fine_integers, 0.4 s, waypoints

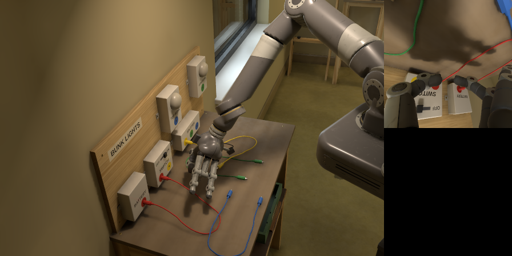R 566 265 69, 19 54 -82, -89 44 8, 24, tips 0 -25 158, 30 122 159, 0 22 160, -30 116 165. Camera -273 885 976, 66 -50 -56, -64 -76 -7
56599,26535,6887,-13580,22474,5222,2391,0,-2473,15800,3034,12202,15940,0,2248,15973,-3034,11550,16476

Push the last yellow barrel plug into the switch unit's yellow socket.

57536,18306,6462,-17032,20433,6340,2387,0,-2547,15850,3034,12550,15602,0,2252,15965,-3034,12123,15961
